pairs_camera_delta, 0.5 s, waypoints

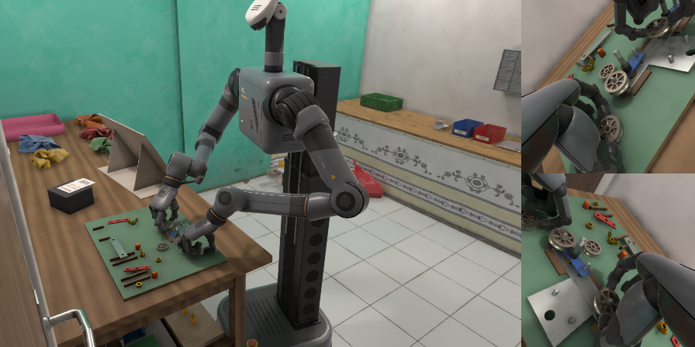R -326 180 1319, -3 92 40, -49 34 -80, 19, tips 17 22 108, 26 70 108, 6 45 64, -13 42 57. L -201 253 1207, -3 92 40, 97 -6 21, 22, tips 17 -18 108, 26 -70 109, 6 -44 75, -13 -41 66. Base. Camera 1511, 3 -92 -40

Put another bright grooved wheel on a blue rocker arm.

R: position x=+0 y=+0 z=+0 grip=-15 thumb thumb_x=+1 thumb_y=+5 thumb_z=-1 index index_x=+0 index_y=-6 index_z=-2 middle middle_x=+0 middle_y=+0 middle_z=+0 ring ring_x=+0 ring_y=-1 ring_z=+0 | L: position x=+0 y=+1 z=+0 grip=-18 thumb thumb_x=+0 thumb_y=-8 thumb_z=-1 index index_x=-1 index_y=+5 index_z=-2 middle middle_x=+0 middle_y=+0 middle_z=-6 ring ring_x=+0 ring_y=+0 ring_z=-5
